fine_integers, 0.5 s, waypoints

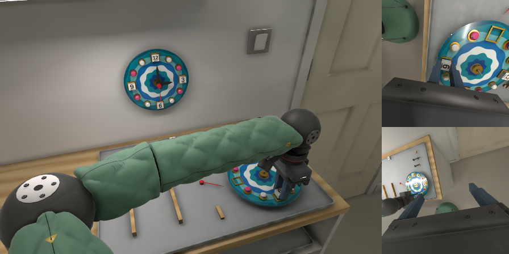R 596 -507 351, 36 10 -93, -17 -97 -17, 110. L 622 -177 57, 0 0 -100, 98 -22 0, 21. Camera 329 244 583, 73 -38 -57, -47 -88 -2
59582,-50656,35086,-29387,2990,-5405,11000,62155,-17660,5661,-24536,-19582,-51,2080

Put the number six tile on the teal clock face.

59612,-50623,35093,-29383,2981,-5404,11000,62158,-17635,4701,-24532,-19588,-53,0
